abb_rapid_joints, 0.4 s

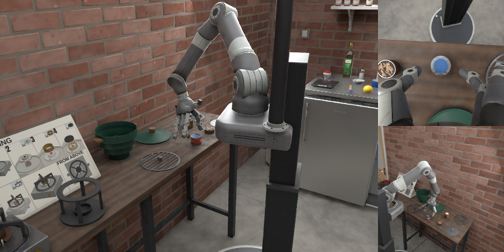R joints 59 48 31 111 -53 62 -96, 389 -250 75, -33 9 -94, 26 97 0, 90, tips 0 -59 176, 30 123 159, 0 55 178, -30 123 159. Torso joints 904. Camera -157 1295 762, 32 -87 -37, -94 -34 -2
MoveAbsJ [59.1,47.8,31.3,110.8,-53.2,62.4,-95.7], vmax, fine, tool0;
g_MoveTo 90.1;
Set_thumb [0.0,-58.6,175.9];
Set_index [30.3,122.9,158.6];
Set_middle [0.0,54.8,178.0];
Set_ring [-30.3,122.9,158.7];
Set_torso [904.3];

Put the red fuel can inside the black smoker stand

MoveAbsJ [58.7,49.3,30.2,111.4,-53.9,60.0,-93.9], vmax, fine, tool0;
g_MoveTo 65.9;
Set_thumb [0.0,-46.4,175.8];
Set_index [30.3,124.7,156.9];
Set_middle [0.0,42.9,178.0];
Set_ring [-30.3,124.7,157.0];
